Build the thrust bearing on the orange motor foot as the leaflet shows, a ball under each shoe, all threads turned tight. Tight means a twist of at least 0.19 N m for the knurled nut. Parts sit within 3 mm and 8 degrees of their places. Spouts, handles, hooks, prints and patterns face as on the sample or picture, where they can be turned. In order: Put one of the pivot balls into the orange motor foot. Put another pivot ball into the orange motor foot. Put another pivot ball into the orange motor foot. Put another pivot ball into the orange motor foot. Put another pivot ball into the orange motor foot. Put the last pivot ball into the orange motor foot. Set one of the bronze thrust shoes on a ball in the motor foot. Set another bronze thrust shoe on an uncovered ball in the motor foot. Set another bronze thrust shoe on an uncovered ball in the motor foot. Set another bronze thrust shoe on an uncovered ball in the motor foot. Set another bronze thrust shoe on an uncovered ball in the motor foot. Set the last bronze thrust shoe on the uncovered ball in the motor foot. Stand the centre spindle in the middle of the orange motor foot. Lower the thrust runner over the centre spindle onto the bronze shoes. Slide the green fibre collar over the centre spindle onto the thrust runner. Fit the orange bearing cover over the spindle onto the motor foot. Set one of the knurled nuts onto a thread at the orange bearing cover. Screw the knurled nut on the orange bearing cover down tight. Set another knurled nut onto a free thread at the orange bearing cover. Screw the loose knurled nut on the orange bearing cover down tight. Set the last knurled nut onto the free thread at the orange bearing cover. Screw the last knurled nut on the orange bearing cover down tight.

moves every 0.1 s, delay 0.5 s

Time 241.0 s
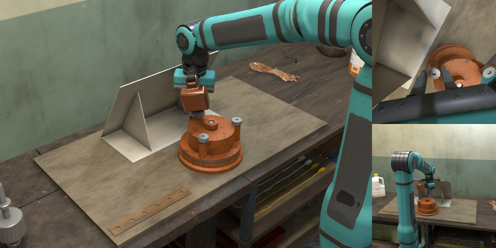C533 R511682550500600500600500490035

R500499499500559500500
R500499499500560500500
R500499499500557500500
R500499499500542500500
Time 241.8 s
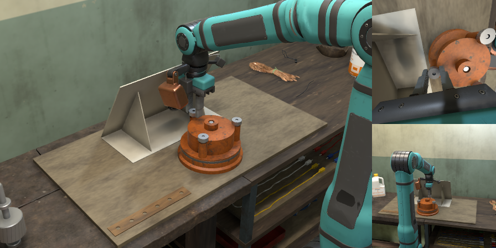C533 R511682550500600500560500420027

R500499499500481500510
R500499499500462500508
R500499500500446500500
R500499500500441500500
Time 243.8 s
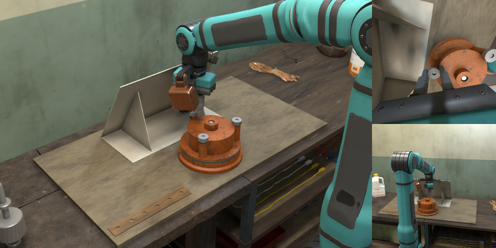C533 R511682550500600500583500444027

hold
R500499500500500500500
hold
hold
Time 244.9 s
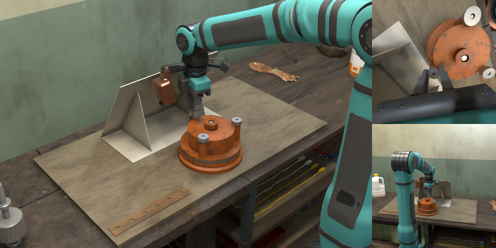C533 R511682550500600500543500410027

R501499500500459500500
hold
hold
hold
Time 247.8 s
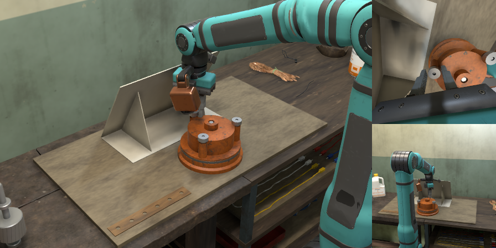C533 R511682550500600500598500479036

hold
R501499499500519500483
R501499499500538500500
R501499499500554500500
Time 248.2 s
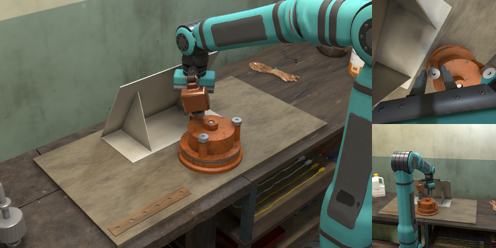C533 R511682550500600500600500491036

R500499499500559500500
R500499499500560500500
R500499499500557500500
R500499499500541500500
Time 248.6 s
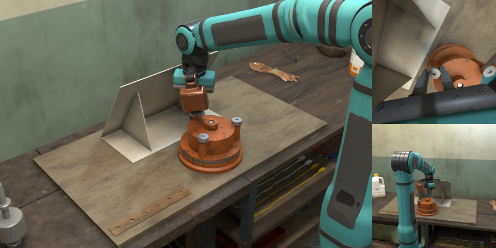C533 R511682550500600500597500475027

R500499499500523500500
hold
hold
hold
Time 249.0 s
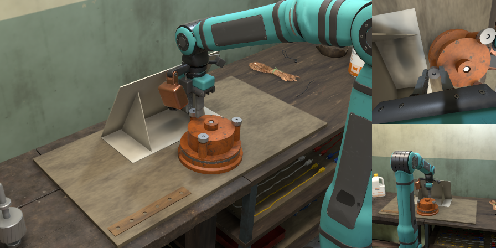C533 R511682550500600500560500420027

hold
R499499499500480500510
R499499499500461500508
R500499500500445500500
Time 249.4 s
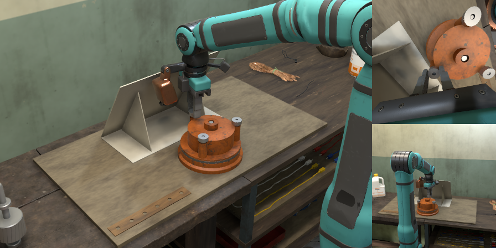C533 R511682550500600500542500409027

R501499500500440500500
R501499500500439500500
R501499499500443500500
R500499499500459500500
R501499500500478500500
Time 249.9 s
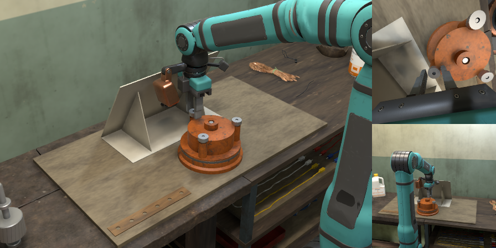C533 R510682550500600500563500422035

R500499500
hold
hold
hold
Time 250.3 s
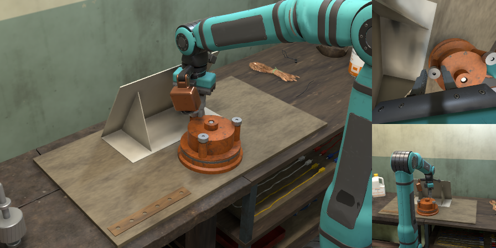C533 R511682550500600500598500479035

R501499499500519500484
R501499499500538500500
R501499499500555500500
R500499499500560500500
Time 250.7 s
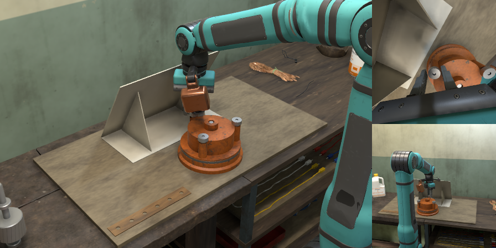C533 R511682550500600500600500491035

R500499499500561500500
R500499499500557500500
R500499499500541500500
R500499499500522500500
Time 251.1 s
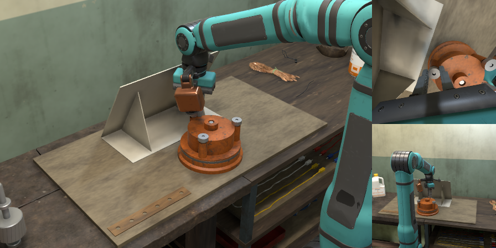C533 R511682550500600500591500459027

hold
hold
hold
R500499500500481500510
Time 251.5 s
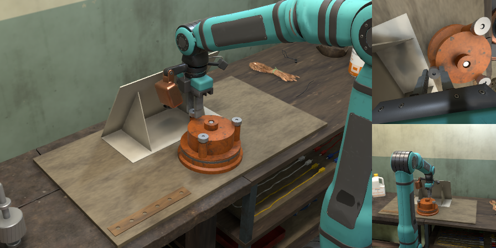C533 R511682550500600500548500413027

R500499500500461500508
R500499500500445500500
R500499499500440500500
R500499499500440500500
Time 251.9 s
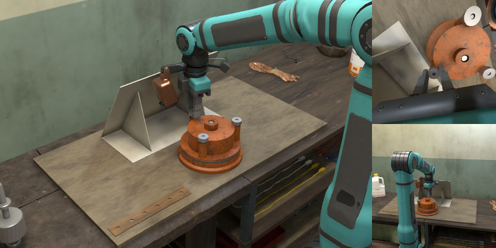C533 R511682550500600500542500409027

R500499499500443500500
R501499500500459500500
hold
hold
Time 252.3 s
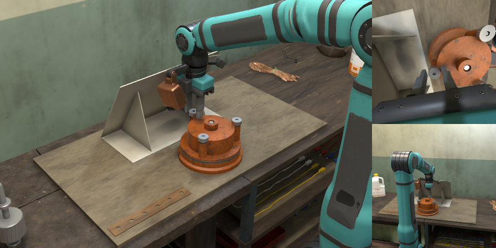C533 R511682550500600500581500441035

hold
hold
R500499499500519500484
R500499499500538500500
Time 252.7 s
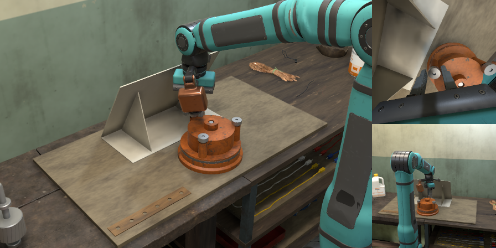C533 R511682550500600500599500489035

R500499499500554500500
R500499499500559500500
R500499499500560500500
R500499499500558500500
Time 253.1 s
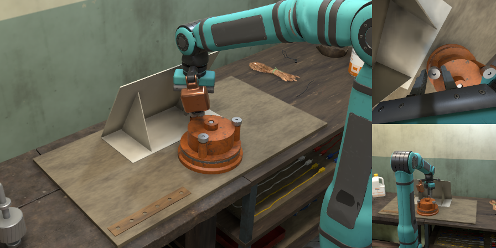C533 R511682550500600500599500487029

R500499499500542500490
hold
hold
hold
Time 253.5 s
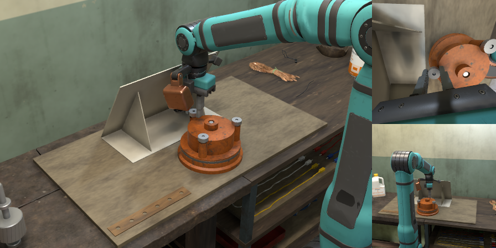C533 R511682550500600500572500431027

hold
hold
hold
R499499499500481500510
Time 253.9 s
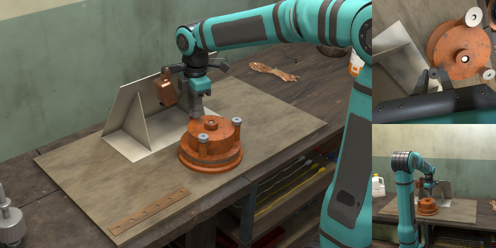C533 R511682550500600500543500410027

R499499499500462500509
R500499500500446500500
R501499500500441500500
R501499500500440500500
R501499499500443500500
R501498499500459500500
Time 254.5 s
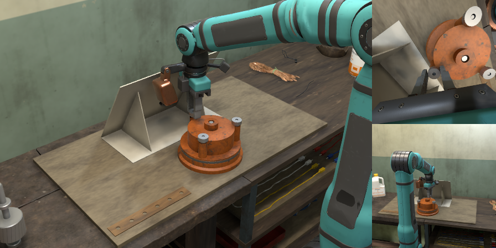C533 R511682550500600500550500414036

hold
hold
R500499500
R500499500500500500500
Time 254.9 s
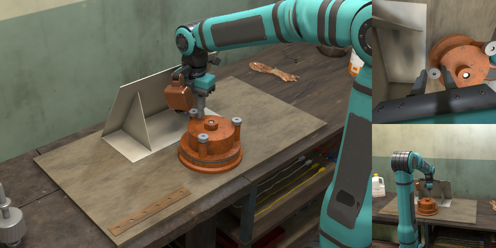C533 R511682550500600500593500463036

hold
hold
R501499499500519500483
R501499499500538500500
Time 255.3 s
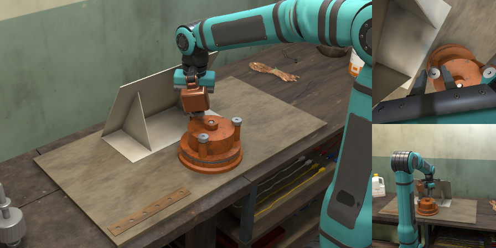C533 R511682550500600500599500490036

R500499499500554500500
R500499499500558500500
R500499499500559500500
R500499499500557500500
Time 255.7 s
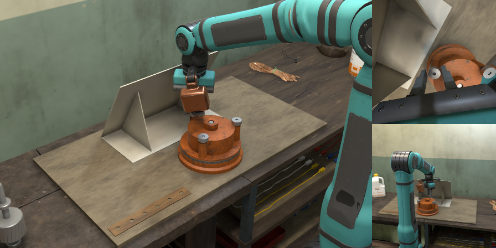C533 R511682550500600500599500490034

R500499499500541500500
hold
R500499499500507500500
hold
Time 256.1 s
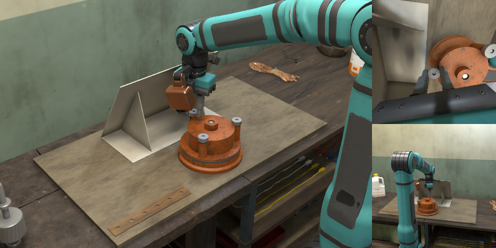C533 R511682550500600500578500437027

hold
hold
R499499499500481500510
R499499499500462500509
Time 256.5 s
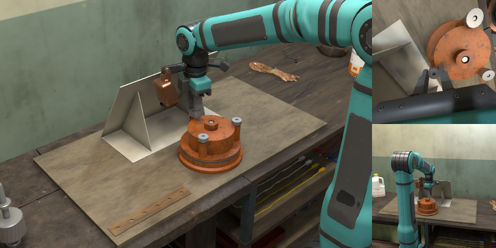C533 R511682550500600500544500410027

R500499500500445500500
R501499500500441500500
R501499500500440500500
R500499499500443500500
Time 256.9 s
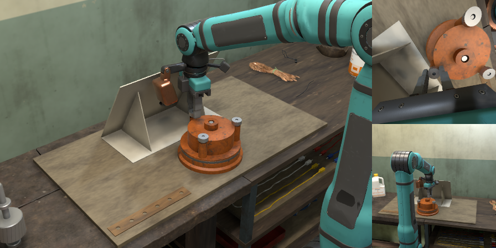C533 R511682550500600500545500411033

R500499499500459500500
hold
R501499500500493500500
hold
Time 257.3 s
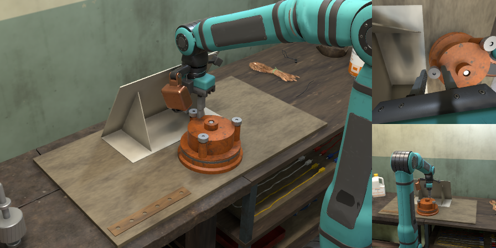C533 R511682550500600500590500456036

hold
hold
R500499499500519500483
R500499499500538500500
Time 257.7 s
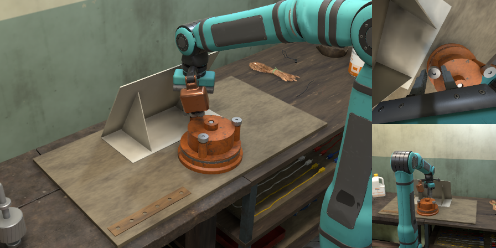C533 R511682550500600500600500490036

R500499499500554500500
R500499499500559500500
R500499499500561500500
R500499499500558500500
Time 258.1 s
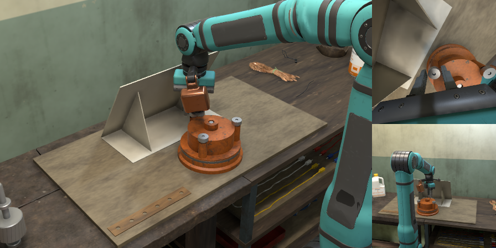C533 R511682550500600500599500487030

R500499499500542500500
hold
hold
hold
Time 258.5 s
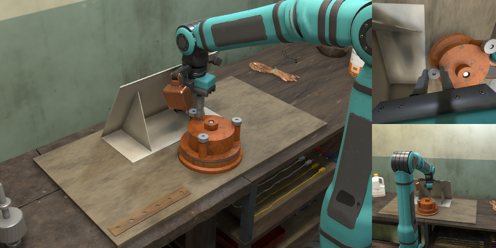C533 R511682550500600500572500431027

hold
R500499499500481500510
R500499499500462500508
R500499500500446500500
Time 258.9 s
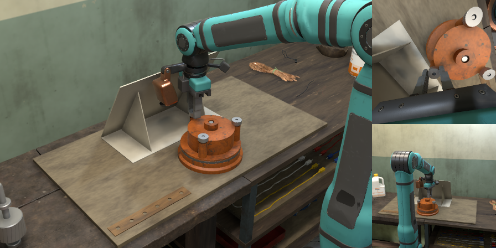C533 R511682550500600500543500410027

R500499500500441500500
R500499500500440500500
R500499499500443500500
R501499499500459500500
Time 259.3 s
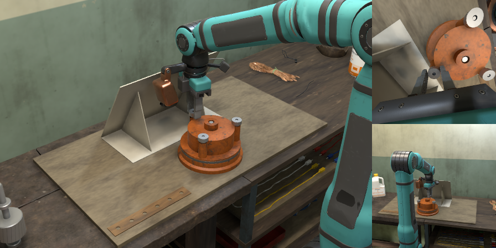C533 R511682550500600500557500418035

hold
hold
hold
hold
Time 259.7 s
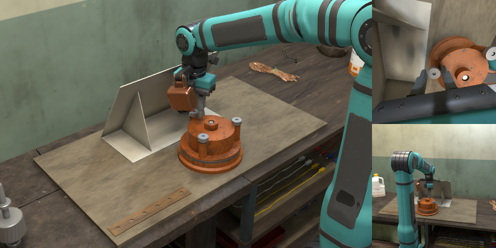C533 R511682550500600500596500471035

R500499500500519500484
R500499500500538500500
R500499499500554500500
R500499499500559500500
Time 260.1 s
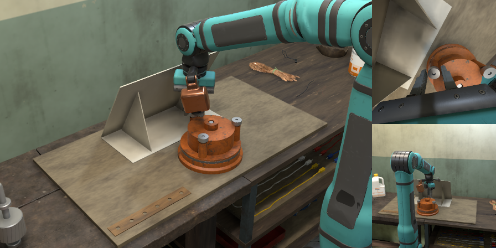C533 R511682550500600500599500490035

R500499499500560500500
R500499499500557500500
R500499499500541500500
hold
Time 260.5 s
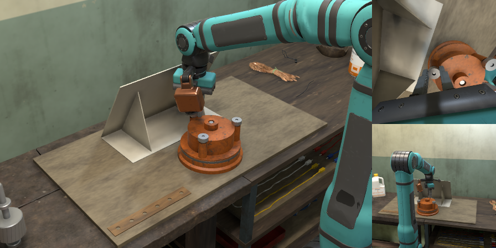C533 R511682550500600500591500459027

R500499500500508500500
hold
hold
hold
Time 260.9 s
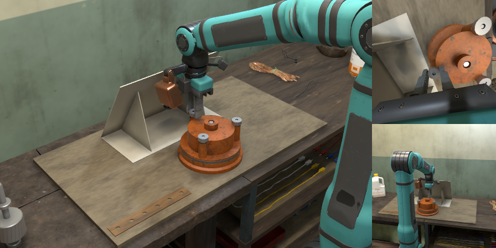C533 R511682550500600500549500413027

R500499500500480500510
R500499500500461500508
R500499500500445500500
R500499499500441500500
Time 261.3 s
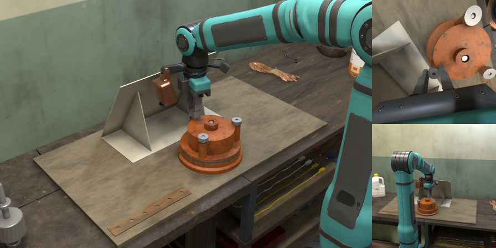C533 R511682550500600500542500409027

R501498499500440500500
R501499499500443500500
R501499500500459500500
hold
hold
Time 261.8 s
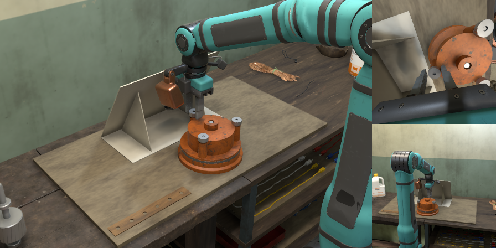C533 R511682550500600500575500434035

hold
hold
R500499499500519500484
R500499499500538500500
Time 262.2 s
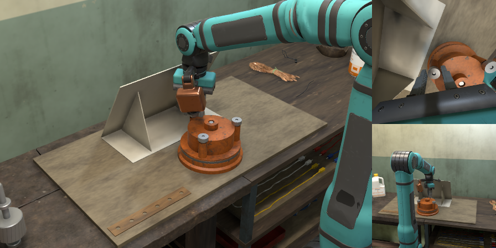C533 R511682550500600500599500487035

R500499499500554500500
R500499499500559500500
R500499499500560500500
R500499499500557500500
